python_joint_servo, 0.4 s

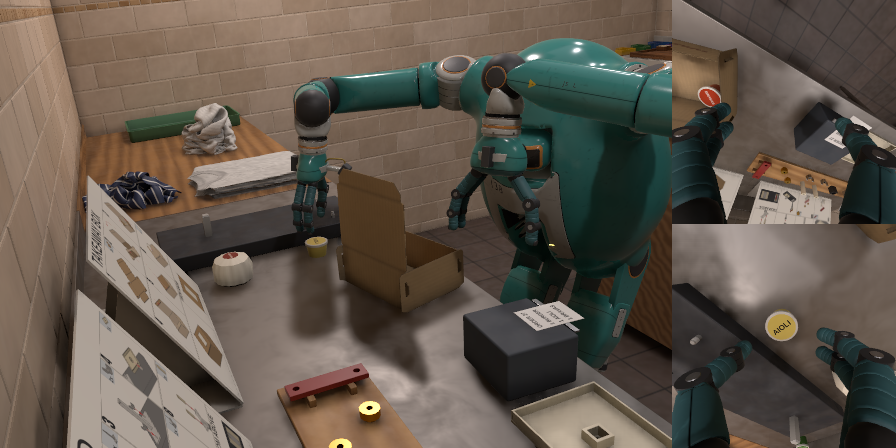R joints 87 66 -57 105 84 -98 23, 501 -238 85, 6 -9 -99, 83 56 0, 72, tips 0 -45 145, 12 44 147, -12 44 147. L joints 96 70 -57 125 92 -98 -3, 429 185 153, 17 4 -98, -19 98 0, 116, tips 0 67 145, 12 -66 146, -12 -66 146. Torso joints 441. Base. Camera 1151 813 542, -52 -77 -36, -81 59 -10
right.servo_j([1.514, 1.148, -1.001, 1.827, 1.466, -1.716, 0.404])
right.gripper.move(0.072)
right.move_thumb(0.000, -0.045, 0.145)
right.move_index(0.012, 0.044, 0.147)
right.move_middle(-0.012, 0.044, 0.147)
left.servo_j([1.678, 1.230, -0.989, 2.173, 1.607, -1.702, -0.051])
left.gripper.move(0.116)
left.move_thumb(0.000, 0.067, 0.145)
left.move_index(0.012, -0.066, 0.146)
left.move_middle(-0.012, -0.066, 0.146)
torso.move(0.441)
base.move(0.000, 0.000, 0.000)

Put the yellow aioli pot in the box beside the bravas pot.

right.servo_j([1.479, 1.150, -1.053, 1.844, 1.423, -1.644, 0.416])
right.gripper.move(0.057)
right.move_thumb(0.000, -0.037, 0.146)
right.move_index(0.012, 0.036, 0.147)
right.move_middle(-0.012, 0.036, 0.147)
left.servo_j([1.686, 1.232, -0.984, 2.176, 1.612, -1.707, -0.049])
left.move_thumb(0.000, 0.068, 0.146)
left.move_index(0.012, -0.065, 0.147)
torso.move(0.439)
